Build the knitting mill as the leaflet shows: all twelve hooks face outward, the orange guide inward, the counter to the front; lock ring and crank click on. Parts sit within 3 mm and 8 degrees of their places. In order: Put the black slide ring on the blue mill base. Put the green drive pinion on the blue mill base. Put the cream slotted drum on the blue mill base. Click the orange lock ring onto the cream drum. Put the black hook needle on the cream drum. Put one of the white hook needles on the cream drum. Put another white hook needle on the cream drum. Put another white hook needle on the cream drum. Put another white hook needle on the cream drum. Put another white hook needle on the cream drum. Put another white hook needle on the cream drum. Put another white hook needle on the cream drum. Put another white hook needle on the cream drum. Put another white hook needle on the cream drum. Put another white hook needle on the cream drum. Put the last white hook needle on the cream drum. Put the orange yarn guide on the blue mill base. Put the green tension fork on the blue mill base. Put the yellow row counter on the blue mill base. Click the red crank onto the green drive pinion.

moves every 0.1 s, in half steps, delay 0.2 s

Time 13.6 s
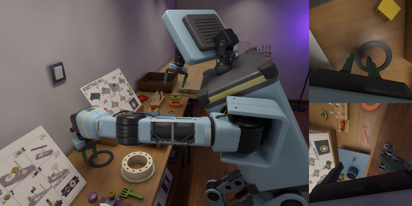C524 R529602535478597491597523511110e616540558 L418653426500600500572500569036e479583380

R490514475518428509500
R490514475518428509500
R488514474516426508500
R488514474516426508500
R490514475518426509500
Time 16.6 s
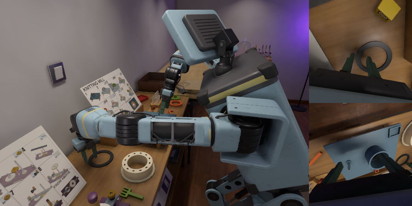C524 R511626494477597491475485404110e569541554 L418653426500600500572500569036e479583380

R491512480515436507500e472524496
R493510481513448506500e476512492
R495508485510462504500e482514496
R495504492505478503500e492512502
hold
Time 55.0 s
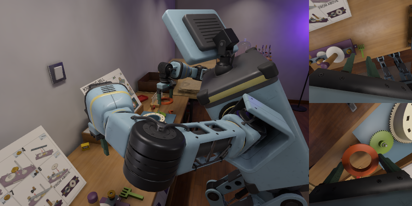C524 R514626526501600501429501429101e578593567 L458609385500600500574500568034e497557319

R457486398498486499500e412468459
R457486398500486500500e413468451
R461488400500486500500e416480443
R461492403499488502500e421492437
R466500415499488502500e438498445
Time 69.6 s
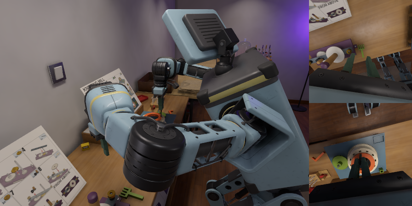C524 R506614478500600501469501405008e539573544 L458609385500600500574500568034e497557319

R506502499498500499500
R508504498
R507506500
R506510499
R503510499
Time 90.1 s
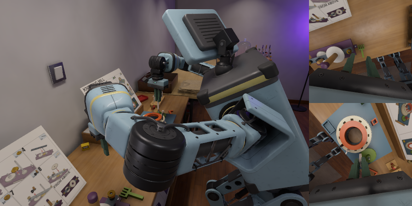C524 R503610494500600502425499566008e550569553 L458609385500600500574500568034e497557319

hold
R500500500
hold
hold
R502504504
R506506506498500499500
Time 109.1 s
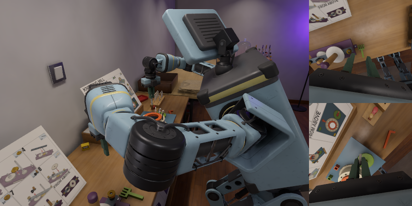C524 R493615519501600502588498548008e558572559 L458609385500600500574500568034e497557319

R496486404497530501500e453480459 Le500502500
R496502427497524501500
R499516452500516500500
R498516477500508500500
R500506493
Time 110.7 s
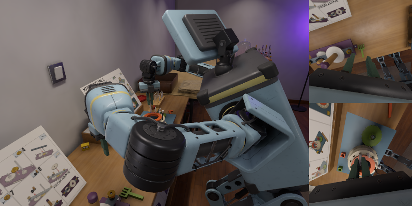C524 R491615495502600501598498522008e545569549 L458609385500600500574500568034e497557319

R500512500
R500510500
R500510500
R500510500
R502510501
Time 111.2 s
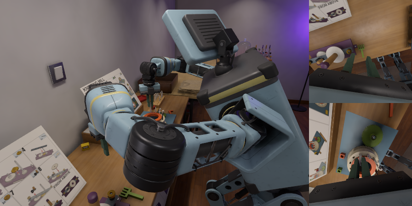C524 R491618495502600501598498522008e544571549 L458609385500600500574500568034e497557319

R502510501
R500512500
R500512500
R500510500
R500510500
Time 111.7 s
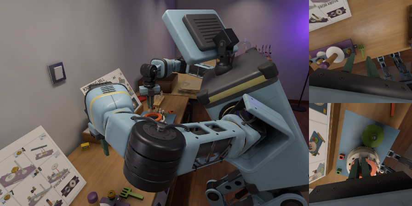C524 R491621495501600501598498522008e545572549 L458609385500600500574500568034e497557319

R500510500
R500510500
R500510500
R500510500
R500510500
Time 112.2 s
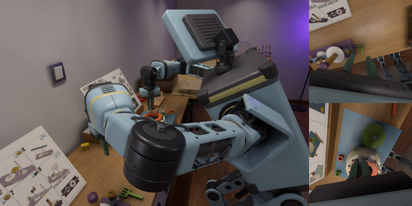C524 R491623496502600501598498522008e545574549 L458609385500600500574500568034e497557319

R500510500
hold
hold
hold
R500500500500500500510
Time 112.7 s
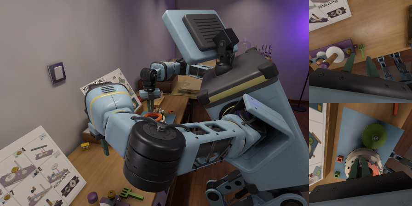C524 R491626495502600501598498522008e545575549 L458609385500600500574500568034e497557319

hold
hold
hold
R502486501
R502462501
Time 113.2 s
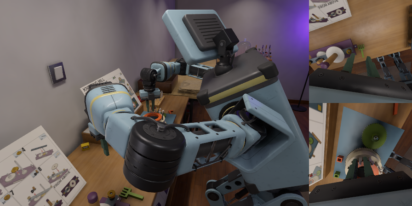C524 R491626495502600501598498522018e545575549 L458609385500600500574500568034e497557319

R503446518500494500500
R506444546500486500500
R511462577500476500500
R514490598500470500500e558500543
R515516608500466500500e566512546
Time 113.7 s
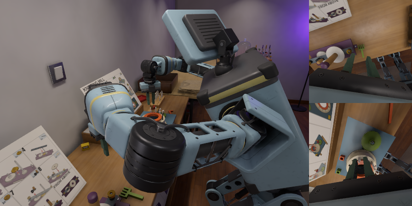C524 R493615502501600501596498529018e547571551 L458609385500600500574500568034e497557319

R516526611500466500500e566514541
R517528609500466500500e559520534
R517526609500466500500e559516530
R517530609501466498500
R515524608502464501500
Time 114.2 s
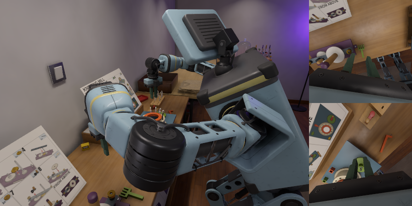C524 R497620531502600500582499557018e564573562 L458610385501600500574499568034e497557319

R518530608502464501500
R517526609500466500500
R517528609500466500500
R517528609502466501500
R515528604502466501500
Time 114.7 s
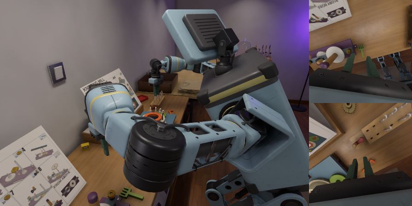C524 R502627561502600500560499580018e577578567 L458609385500600500574500568034e497557319

R514526598500468500500
R513522586501472498500e503500499
R510516567503478499500
R505508541502486501500
R503506518
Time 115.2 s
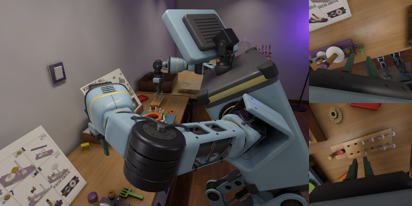C524 R507634586502600499535500594018e581580568 L458609385500600500574500568034e497557319

hold
hold
hold
hold
R500512500
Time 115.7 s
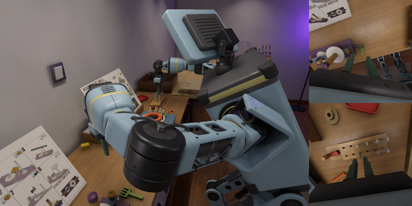C524 R508635590502600500531500595018e580580568 L458609385500600500574500568034e497557319

R501528498
R501538498
R500538500
R500532500
R500526500
R500514500
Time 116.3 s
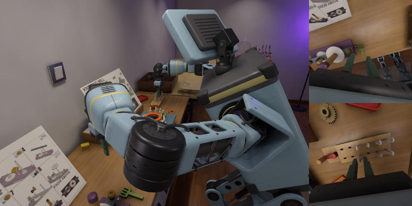C524 R508642590502600500531499595018e580583568 L458609385500600500574500568034e497557319

hold
hold
R500500500500500500494
hold
R500500500500500500496
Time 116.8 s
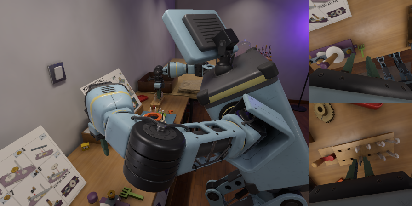C524 R508645590502600500531499595018e580584568 L458609385500600500574500568034e497557319

hold
R500500500500500500497
hold
R500496500
R500472500
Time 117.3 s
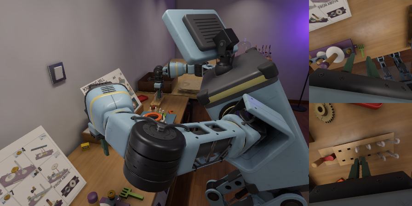C524 R508645590502600500531499595008e580584568 L458609385500600500574500568034e497557319

R499444494
R495426474500504500500
R490424444500508500500
R482432418500512500500
R480444400500516500500e490476496
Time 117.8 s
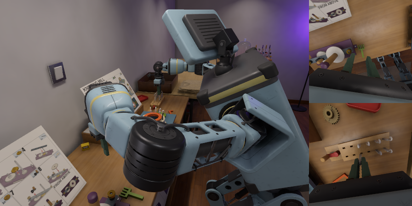C524 R507635588502600500532499595008e581581568 L458609385500600500574500568034e497557319

R479452393500516500500
R479452390498516499500
R479454390498516499500
R478454392500516500500
R478454392500516500500
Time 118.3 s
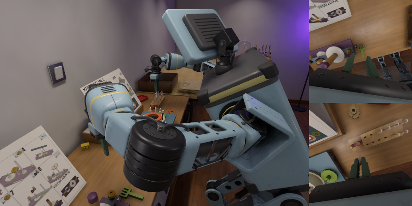C524 R502619562502600501545499589008e577575567 L458609385500600500574500568034e497557319

R479454390497516501500e449472475 Le499500502
R479454390497516501500e445468471
R479456390498516499500e440472465
R477460389498516499500e438470459
R477466386500518500500e437472454
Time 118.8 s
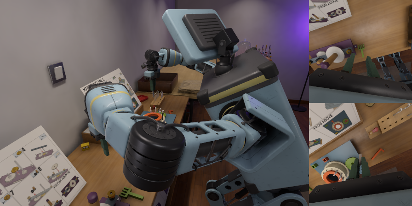C524 R495607533501600501558499582008e564569561 L458609385500600500574500568034e497557319

R478480385500518500500e434478447
R478496387500516500500
R480528403497514501500
R485554422497512501500
R491564454
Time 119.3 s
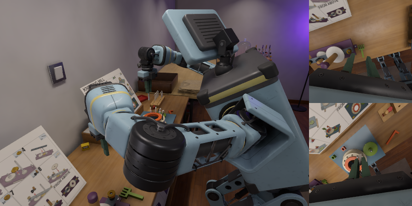C524 R489600502501600502570498572008e546563548 L458609385500600500574500568034e497557319

R496556481500502500500
R499534494
hold
hold
hold
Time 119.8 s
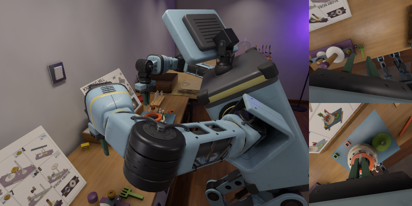C524 R486613491501600501574498567008e540568544 L458609385500600500574500568034e497557319

R499502502
R497504505500502500500
R495506508
R493506507
R495506504
R499508502
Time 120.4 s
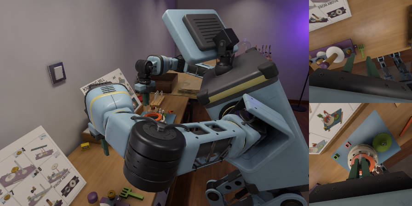C524 R486614492501600501574498567008e540569544 L458609385500600500574500568034e497557319

R499510502
R500512500
R500512500
R500510500
R500510500
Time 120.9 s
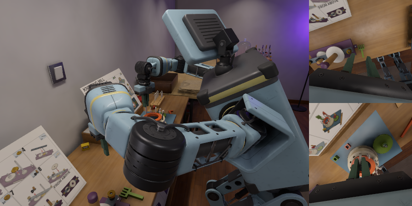C524 R485616492501600501574498567008e540570544 L458609385500600500574500568034e497557319

R500510500
R500510500
R500510500
R500510500
R500512500
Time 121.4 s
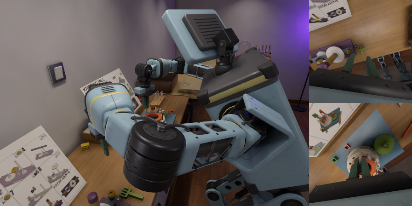C524 R485619492501600501574498567008e540571544 L458609385500600500574500568034e497557319

R500512500
R500510500
R500510500
R500510500
R500510500
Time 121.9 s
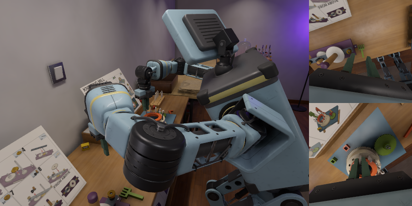C524 R485622492501600501574498567008e540573544 L458609385500600500574500568034e497557319

R500510500
R500510500
R502512501
hold
R500504500
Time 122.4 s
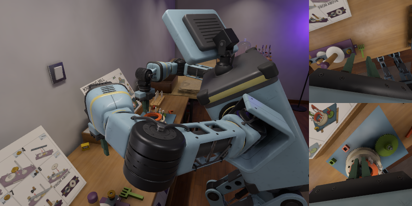C524 R485625492501600501574498567008e540574545 L458609385500600500574500568034e497557319

hold
hold
hold
R500500500499500502510
hold
hold
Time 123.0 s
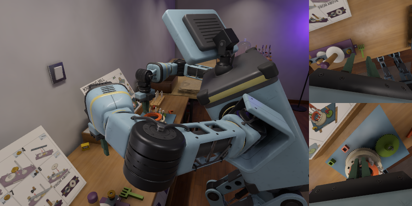C524 R485626492501600501574498567008e540575545 L458609385500600500574500568034e497557319

hold
R500486500
R500458500e501474498
R502442520500498500500e512466507
R507444554501492498500
